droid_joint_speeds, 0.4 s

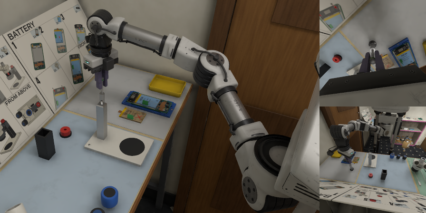R joints 45 109 -91 60 -73 99 27, 855 -152 963, 0 -1 -100, -18 -98 1, 14. Torso joints 529. Base. Camera 281 561 1577, 34 -72 -61, -86 -50 10

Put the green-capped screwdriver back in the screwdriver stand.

[0.01, -0.03, -0.01, 0.04, -0.01, -0.03, 0.02, 1.00, 0.000, 0.000, 0.000, 0.000]
